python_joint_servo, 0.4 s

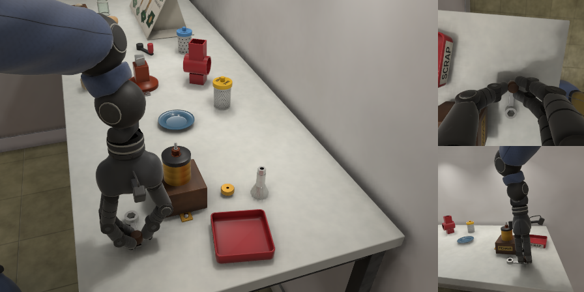R joints -20 125 10 122 -66 17 -33, 559 -556 33, -4 -9 -99, -98 22 2, 9, tips 0 -16 176, 15 17 178, -15 15 177. Torso joints 493. Base. Camera 408 -1071 618, 43 68 -59, 85 -53 2
arm.servo_j([-0.353, 2.176, 0.170, 2.128, -1.159, 0.305, -0.570])
arm.gripper.move(0.009)
arm.move_thumb(0.000, -0.016, 0.176)
arm.move_index(0.015, 0.017, 0.178)
arm.move_middle(-0.015, 0.015, 0.177)
torso.move(0.493)
base.move(0.000, 0.000, 0.000)

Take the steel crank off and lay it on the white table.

arm.servo_j([-0.353, 2.176, 0.170, 2.126, -1.158, 0.305, -0.571])
arm.gripper.move(0.012)
arm.move_thumb(0.000, -0.018, 0.176)
arm.move_index(0.015, 0.018, 0.178)
arm.move_middle(-0.015, 0.017, 0.177)
